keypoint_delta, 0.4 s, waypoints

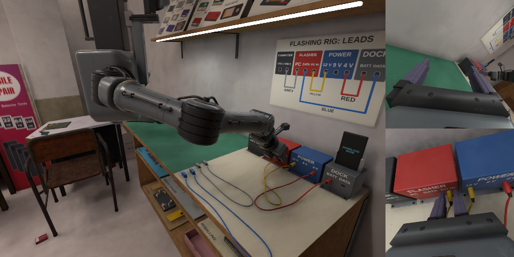R 370 426 736, 58 73 37, 54 0 -84, 20. L 68 374 1147, 99 7 -11, -6 -47 -88, 94. Base. Camera 478, -1 36 93, 100 3 0

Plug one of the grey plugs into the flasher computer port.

R474459472465499526481499540 B500500500
